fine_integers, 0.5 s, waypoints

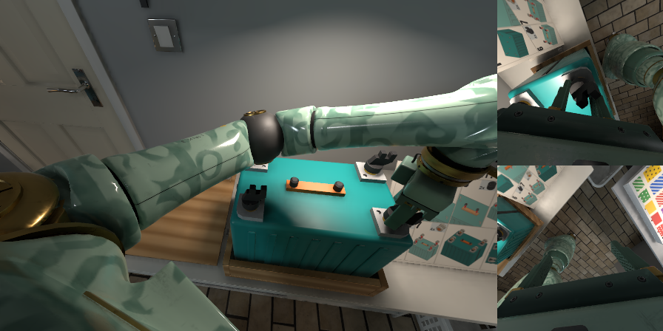R 415 -391 500, 0 0 -100, 0 -100 0, 110. L 470 -46 295, 0 0 -100, -99 12 0, 34. Base. Head 38 45. Camera 143 50 624, 56 43 -71, 61 -79 0
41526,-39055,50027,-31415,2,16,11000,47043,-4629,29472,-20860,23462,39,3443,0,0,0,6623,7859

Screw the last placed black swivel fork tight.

41503,-39064,50042,-31413,-6,-1,11000,47019,-4664,29557,-26712,16504,62,6943,-3,4,0,6618,7860
